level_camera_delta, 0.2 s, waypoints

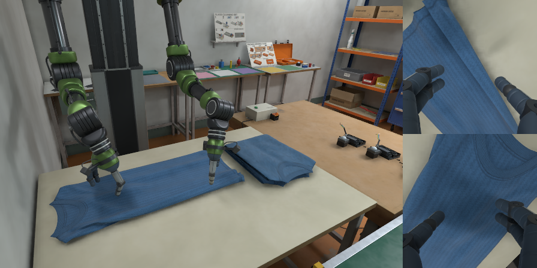R -306 533 673, -16 98 10, -90 -18 39, 75, tips 0 -47 145, 12 45 147, -12 45 147. L 54 533 770, -2 98 18, -14 17 -97, 75, tips 0 47 146, 12 -46 147, -12 -45 147. Base. Camera 623, 1 44 90, 100 -2 0

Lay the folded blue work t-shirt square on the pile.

R516505541500480495501t500500500i500500500m500500500 L468504487496520501501t500500500i500500500m500500500
